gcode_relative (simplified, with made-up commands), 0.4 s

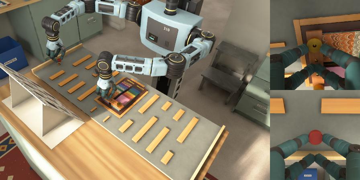R 514 -445 78, 0 -9 -100, 100 1 0, 18, tips 18 -16 131, 19 19 131, -19 6 127, -19 -7 127. L 528 -25 64, 0 0 -100, -100 10 1, 15, tips 19 14 131, 19 -16 131, -19 -5 128, -19 6 128. Base. Camera 1045 509 862, -58 -40 -71, -62 78 6

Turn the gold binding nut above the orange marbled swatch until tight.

T1 G91 G1 X-0.1 Y-0.4 Z-0.1 A0.0 B0.0 C0.0 S3.5
T1 M100 (index) 0.0 1.3 -0.5
T1 M100 (middle) 0.0 1.9 1.2
T1 M100 (ring) 0.0 -1.9 1.1
T2 G91 G1 X-0.1 Y-0.4 Z0.0 A0.0 B0.0 C0.0 S15.4
T2 M100 (thumb) -0.1 20.1 8.1
T2 M100 (index) -2.0 -29.9 14.7
T2 M100 (middle) 0.0 -21.1 12.0
T2 M100 (ring) 0.0 21.2 11.6
